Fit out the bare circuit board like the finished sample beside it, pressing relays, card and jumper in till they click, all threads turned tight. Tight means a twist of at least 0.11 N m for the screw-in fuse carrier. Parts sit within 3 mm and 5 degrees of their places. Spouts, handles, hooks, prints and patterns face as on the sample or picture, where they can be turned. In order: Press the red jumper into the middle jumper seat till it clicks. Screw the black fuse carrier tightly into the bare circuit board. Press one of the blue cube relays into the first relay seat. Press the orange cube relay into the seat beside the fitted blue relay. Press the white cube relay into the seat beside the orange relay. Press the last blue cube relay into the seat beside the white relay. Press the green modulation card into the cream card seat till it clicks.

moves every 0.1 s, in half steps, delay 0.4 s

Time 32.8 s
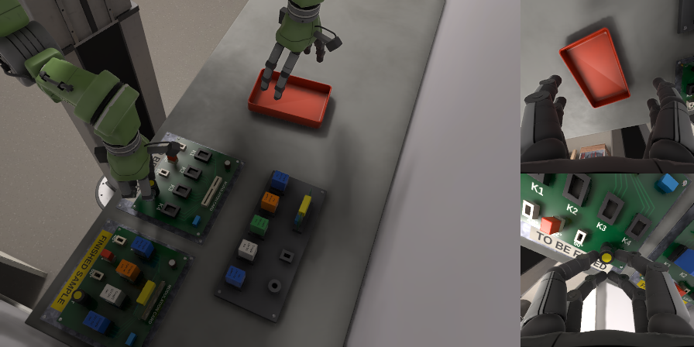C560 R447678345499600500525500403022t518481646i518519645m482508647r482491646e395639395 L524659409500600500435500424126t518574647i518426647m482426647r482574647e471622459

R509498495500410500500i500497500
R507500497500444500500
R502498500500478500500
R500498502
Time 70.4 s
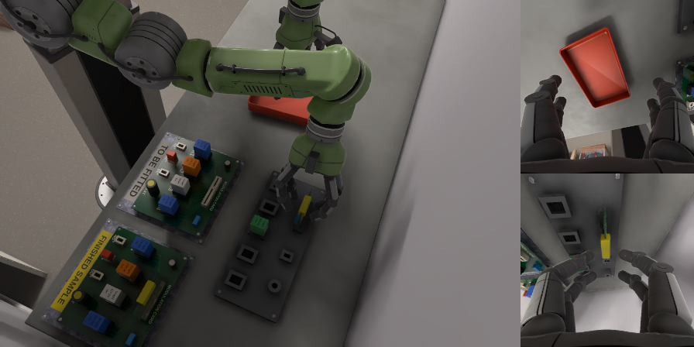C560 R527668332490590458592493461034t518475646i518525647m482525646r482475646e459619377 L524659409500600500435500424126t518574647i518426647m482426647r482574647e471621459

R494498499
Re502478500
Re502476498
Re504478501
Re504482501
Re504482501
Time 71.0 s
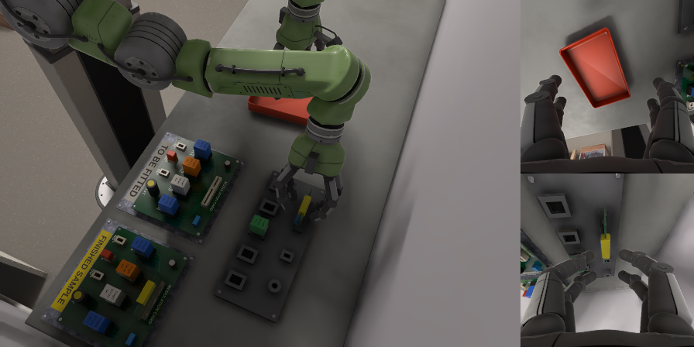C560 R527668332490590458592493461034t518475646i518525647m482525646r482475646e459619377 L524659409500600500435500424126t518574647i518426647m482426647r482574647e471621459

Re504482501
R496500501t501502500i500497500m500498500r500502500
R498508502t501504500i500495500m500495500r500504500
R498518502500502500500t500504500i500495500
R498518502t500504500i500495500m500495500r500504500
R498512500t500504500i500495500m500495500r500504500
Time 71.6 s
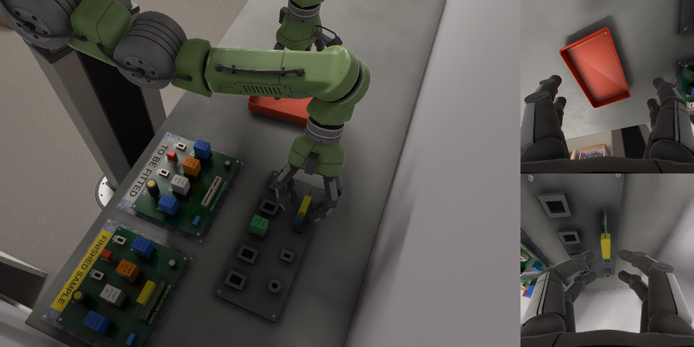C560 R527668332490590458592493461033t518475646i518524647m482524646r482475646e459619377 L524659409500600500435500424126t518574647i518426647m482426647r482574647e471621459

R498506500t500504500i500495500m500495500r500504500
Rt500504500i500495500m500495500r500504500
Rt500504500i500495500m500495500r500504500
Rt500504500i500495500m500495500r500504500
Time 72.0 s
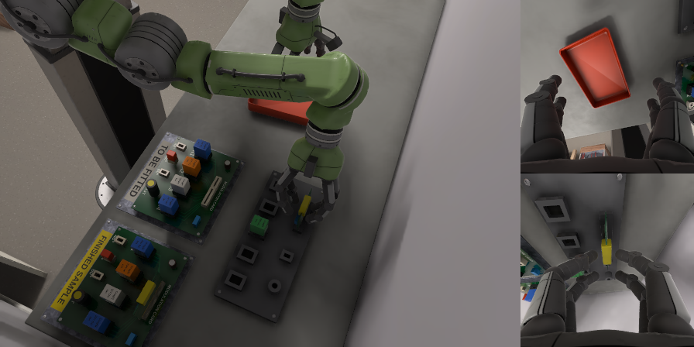C560 R527672332489590458592493461020t519481646i518517647m482518646r482481646e459620377 L524660409500600500435500424126t518574647i518426647m482426647r482574647e471621459

Rt500504500i500495500m500495500r500504500
Rt500499500i500499500m500495500r500504500
Rt500499500m500495500r500504500
Ri500500499m500495500r500504500
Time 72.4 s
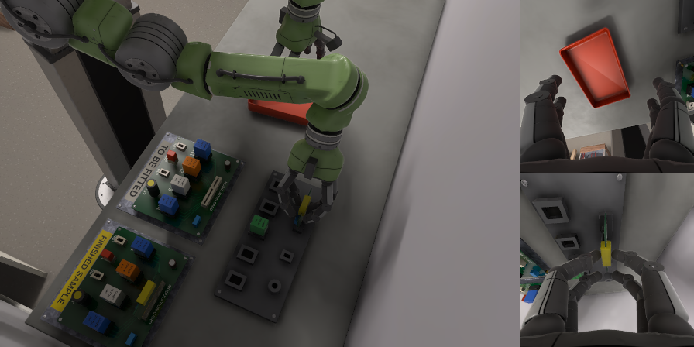C560 R527672332489590458592493461011t519486647i518513647m482512647r482485646e459620377 L524659409500600500435500424126t518574647i518426647m482426647r482574647e471621459

Rm500496500r500504501
Rr500504501
Rr500505500
R496496501t500507498i500491497m500491496r500509496
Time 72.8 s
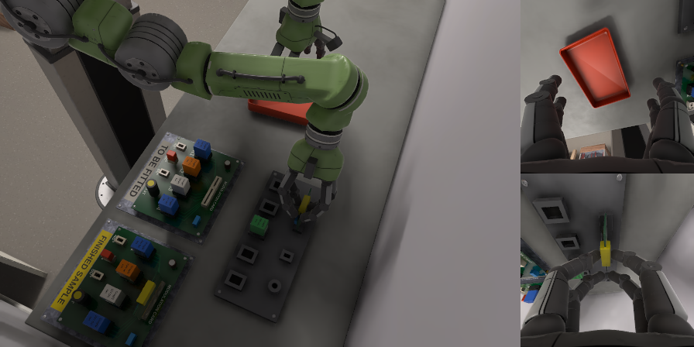C560 R527672332489590458592493461012t519484647i518512647m482507647r482489646e459620377 L524659409500600500435500424126t518574647i518426647m482426647r482574647e471621459

R496484501t500519491i500474486m500473484r500526484
R494470501t500529484i500461474m500460470r500538471
R479452505500500502500t500531481i500458469m500458465r500541467
R458442511
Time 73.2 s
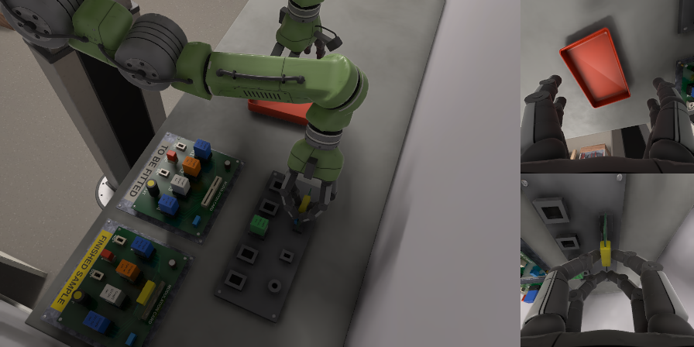C560 R527672332489590458592493461011t519485647i518512646m482506647r482493647e459620377 L524659409500600500435500424126t518574647i518426647m482426647r482574647e471621459

R428446518502500502500
R405458525501500504500m500459466
R392474527501500506500t500529482
R390486526501500506500
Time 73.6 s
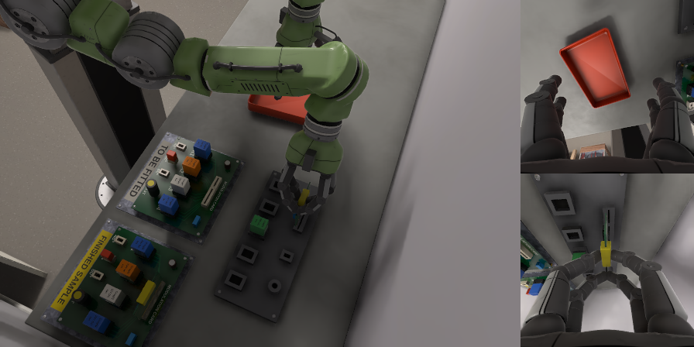C560 R523663333489590458592493461006t519488645i518510645m482503646r482494646e456620378 L524660409500600500435500424126t518574647i518426647m482426647r482574647e471621459

R390502526503502507500
R394514527503502509500
R407526523
R424534520501502506500
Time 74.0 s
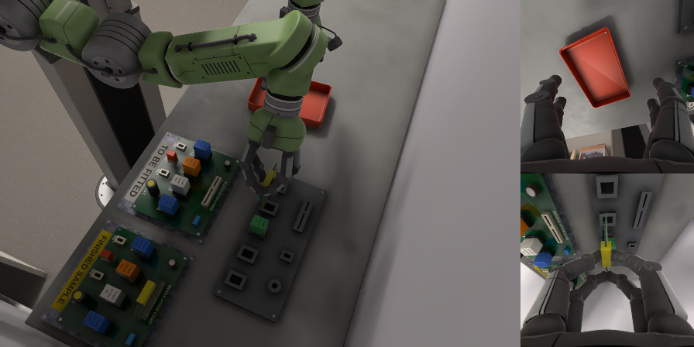C560 R503657338488590459592495462006t519488645i518510645m482503646r482494646e439624382 L524659409500600500435500424126t518574647i518426647m482426647r482574647e471621459

R447536512
R471532505
R489520502
R496510501
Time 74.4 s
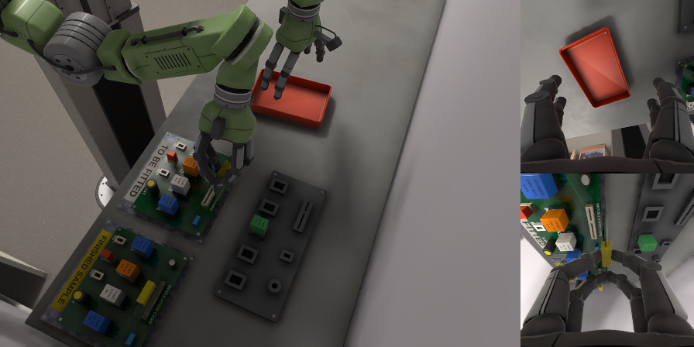C560 R484661343485591460592498461006t519488645i518510645m482503646r482494646e423629386 L524659409500600500435500424126t518574647i518426647m482426647r482574647e471621459

R498502502
R498500502
hold
hold
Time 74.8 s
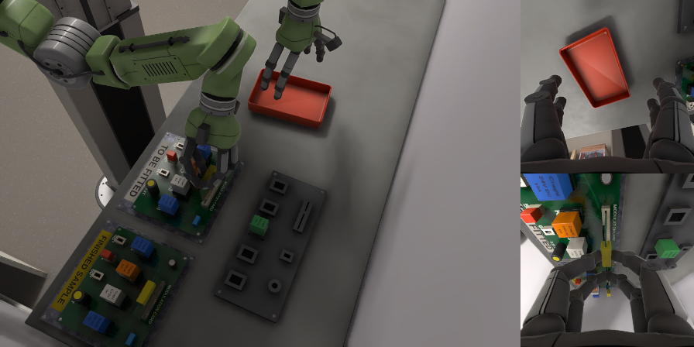C560 R480666344483590461592500461006t519488645i518510645m482503646r482494646e419632387 L524659409500600500435500424126t518574647i518426647m482426647r482574647e471621459

R498508500502498502500
R500514500503498505500
R500516500
R498512502
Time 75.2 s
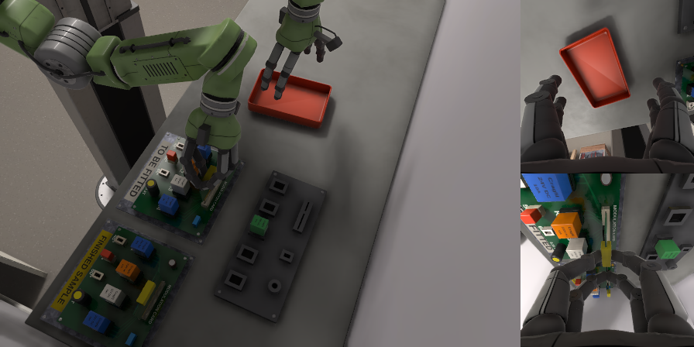C560 R480666344483590461592500461006t519488645i518510645m482503646r482494646e419632387 L524659409500600500435500424126t518574647i518426647m482426647r482574647e471621459

R496514501
R496518501
R496526501
R494534501500500500500
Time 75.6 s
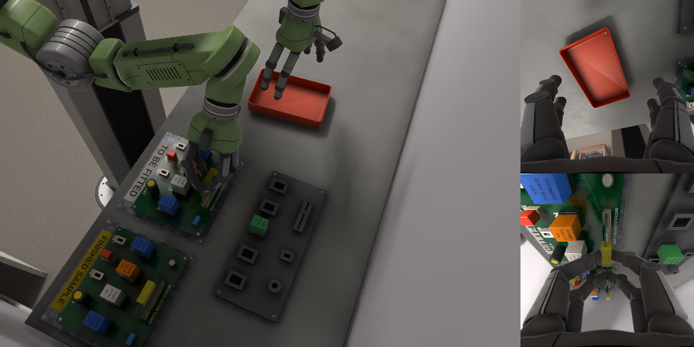C560 R481669343482591462592502461006t519488645i518510645m482503646r482494646e420633387 L524660409500600500435500424126t518574647i518426647m482426647r482574647e471621459

R494536499
R494532499
R492532499
R492528499
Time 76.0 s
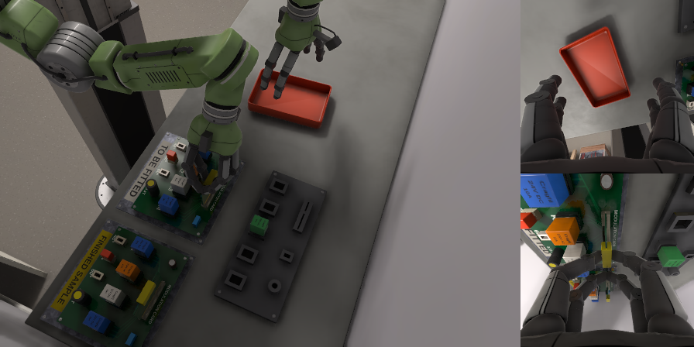C560 R481672344483591461592501462006t518489645i518511645m482503646r482494646e420635387 L523659409500600500435500424126t518574647i518426647m482426647r482574647e471621459

R494516501
R496502501
R498496502
R498494502
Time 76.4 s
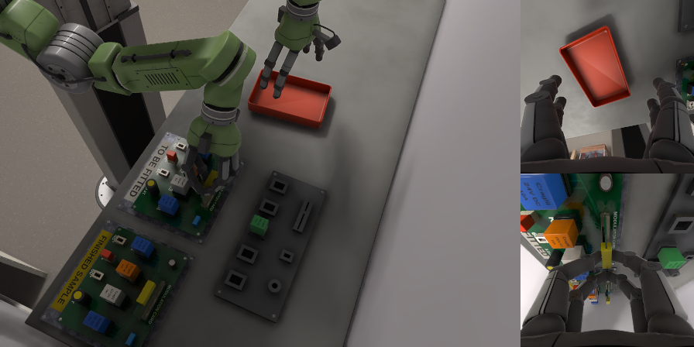C560 R481672344484591462592500462006t518489644i518511645m482503646r482494646e420636387 L523659409500600500435500424126t518574647i518426647m482426647r482574647e471622459

hold
hold
hold
hold
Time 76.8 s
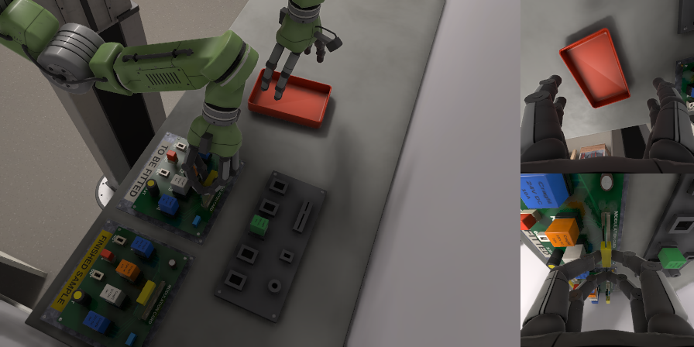C560 R481671343482591462592502462006t519488645i518510645m482503646r482494646e420635387 L524660408500600500435500424126t518574647i518426647m482426647r482574647e471622459

R498498502t500523488i500467480m500467477r500533478
R498500502t500508497i500488495m500487494r500512494
Rt500499500i500500501m500501500r500499500
R498498502i500501500
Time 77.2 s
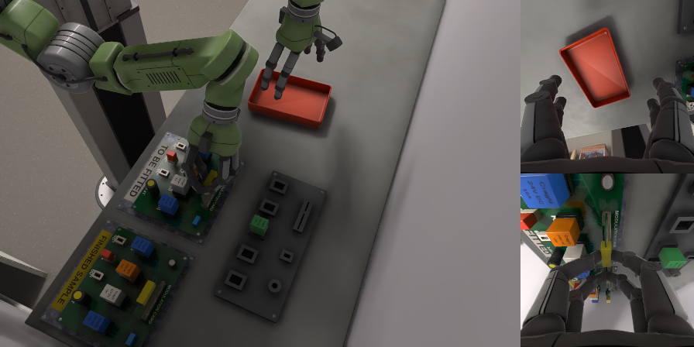C560 R481671344482591461592502462007t519488645i518510645m482504646r482494646e420635387 L524659409500600500435500424126t518574647i518426647m482426647r482574647e471621459

R498488500t500499499i500501499m500501499r500499499
R498476500t500499499i500502499m500501499r500499499
R502456498t500494500i500505500m500506500r500494500
R506440499t500487501i500512501m500518501r500485501
R513424494t500483502i500516501m500523501r500480501
R520418491t500481501i500519500m500524500r500478500
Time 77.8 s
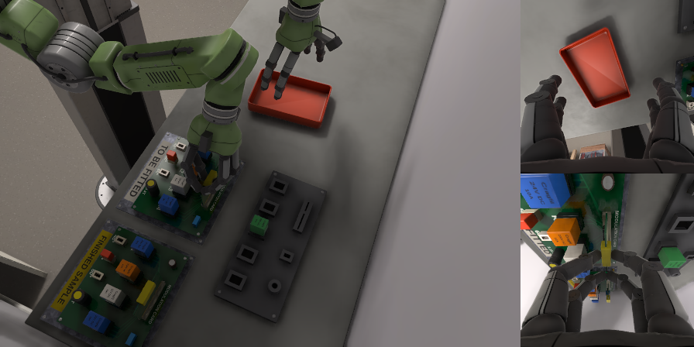C560 R481669343482591461592502462012t519485645i518513645m482506646r482491646e420633387 L524659409500600500435500424126t518574647i518426647m482426647r482574647e471621459

R520420491t500486501i500515501m500518500r500483500
R517430495t500494500i500509500
R509448497t499500500
R504464499t500502500
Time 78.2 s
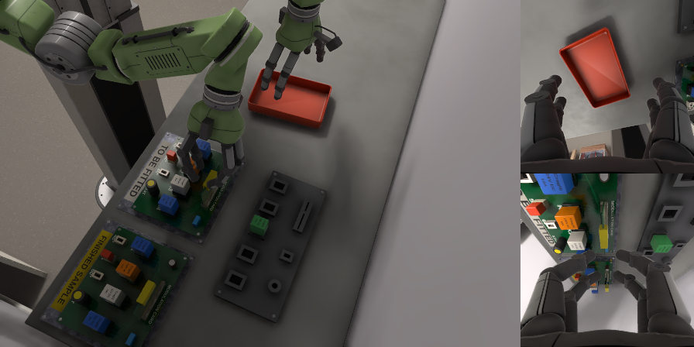C560 R483657343482591462592502462040t519470647i518526646m482524647r482476647e424623386 L524659409500600500435500424126t518574647i518426647m482426647r482574647e471621459

R498482500t500501500
hold
hold
hold
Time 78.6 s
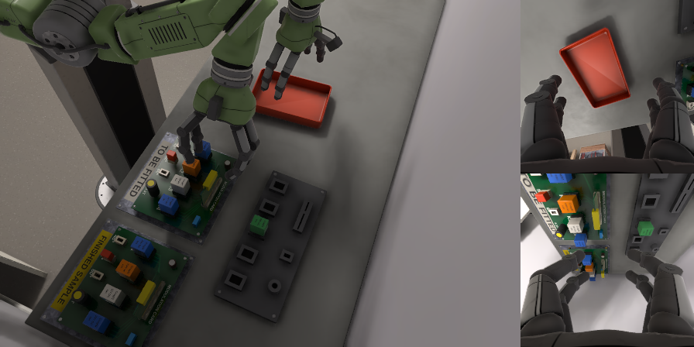C560 R486644341482591462592502462060t518461647i518537647m482538647r482463647e427613385 L524660409500600500435500424126t518574647i518426647m482426647r482574647e471621459

hold
hold
R500500502
hold
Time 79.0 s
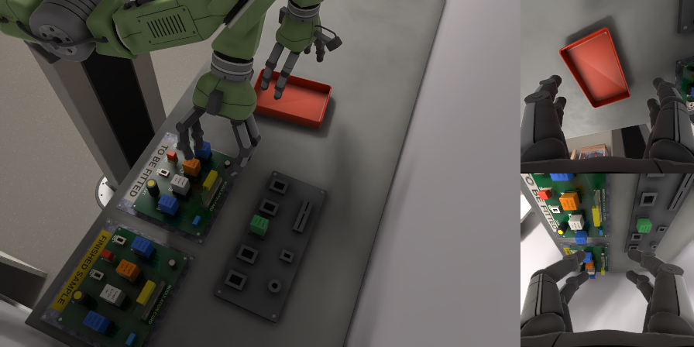C560 R486642341482591462592502462060t519462647i518538646m482538647r482462647e427612385 L524659409500600500435500424126t518574647i518426647m482426647r482574647e471621459

hold
hold
hold
hold
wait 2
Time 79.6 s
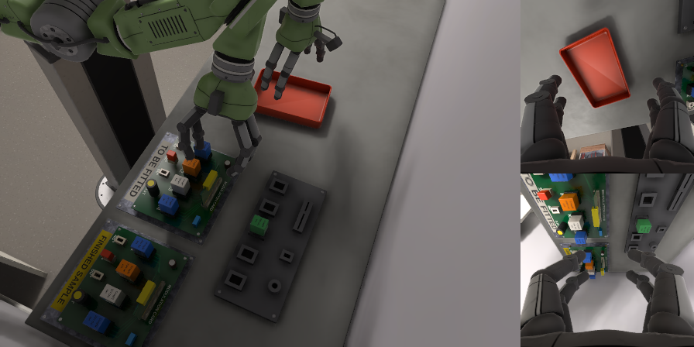C560 R486642341482591462592502462060t519462647i518538646m482538647r482462647e428612385 L524659409500600500435500424126t518574647i518426647m482426647r482574647e471621459

hold
hold
hold
hold
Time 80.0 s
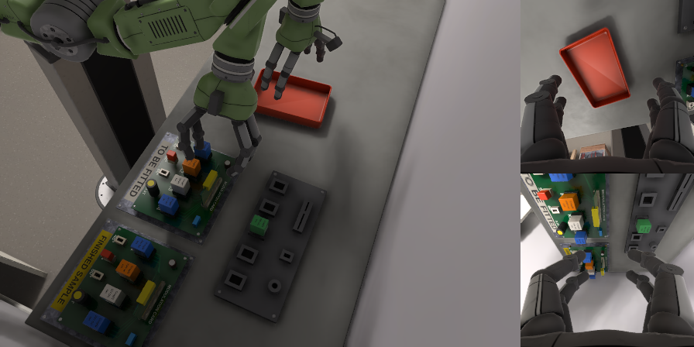C560 R486642341482591462592502462060t519462647i518538646m482538647r482462647e428612385 L524659409500600500435500424126t518574647i518426647m482426647r482574647e471621459

hold
hold
hold
hold
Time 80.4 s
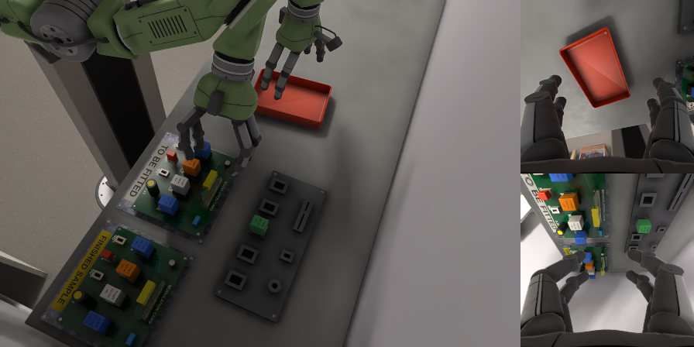C560 R486642341482591462592502462060t519462647i518538646m482538647r482462647e428612385 L524659409500600500435500424126t518574647i518426647m482426647r482574647e471621459

done
